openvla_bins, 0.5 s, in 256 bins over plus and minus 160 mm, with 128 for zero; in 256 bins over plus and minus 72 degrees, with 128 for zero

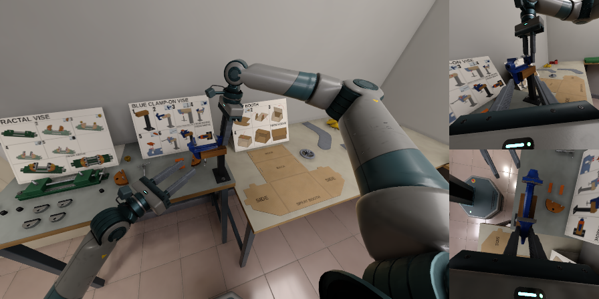R -4 -38 629, -17 79 59, -32 -61 73, 22. L -141 69 556, 61 -51 61, 79 39 -47, 55. Base. Camera 1485, 0 -77 -64

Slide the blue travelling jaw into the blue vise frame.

127 128 131 128 128 128 0 128 128 128 128 128 128 110 128 128 128
